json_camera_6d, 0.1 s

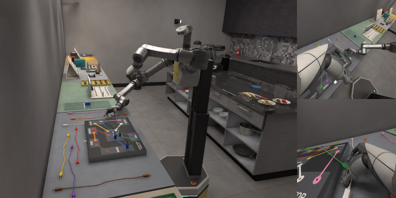R -307 167 1801, 3 82 -57, -97 -11 -22, 19, tips 16 26 122, 17 75 124, 7 47 80, -11 43 72. L -77 -139 1515, 35 53 77, 94 -19 -30, 15, tips 16 -29 122, 18 -73 123, 7 -48 80, -11 -44 71. Base. Camera 759, 4 -95 -32
{"right": {"position": [-0.307, 0.167, 1.801], "rotation": [0.249, -0.556, -0.793, -0.968, -0.114, -0.224], "gripper": 0.019, "thumb": [0.016, 0.026, 0.122], "index": [0.017, 0.075, 0.124], "middle": [0.007, 0.047, 0.080], "ring": [-0.011, 0.043, 0.072]}, "left": {"position": [-0.077, -0.139, 1.515], "rotation": [0.015, -0.829, 0.559, 0.936, -0.185, -0.300], "gripper": 0.015, "thumb": [0.016, -0.029, 0.122], "index": [0.018, -0.073, 0.123], "middle": [0.007, -0.048, 0.080], "ring": [-0.011, -0.044, 0.071]}, "base": [0.000, 0.000, 0.000]}

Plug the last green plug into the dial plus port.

{"right": {"position": [-0.307, 0.172, 1.803], "rotation": [0.248, -0.555, -0.794, -0.968, -0.114, -0.223], "gripper": 0.019, "thumb": [0.016, 0.026, 0.122], "index": [0.017, 0.075, 0.124], "middle": [0.007, 0.047, 0.080], "ring": [-0.011, 0.043, 0.071]}, "left": {"position": [-0.077, -0.138, 1.515], "rotation": [0.015, -0.829, 0.559, 0.936, -0.185, -0.300], "gripper": 0.015, "thumb": [0.016, -0.028, 0.122], "index": [0.018, -0.072, 0.123], "middle": [0.007, -0.048, 0.079], "ring": [-0.011, -0.043, 0.071]}, "base": [0.000, 0.000, 0.000]}
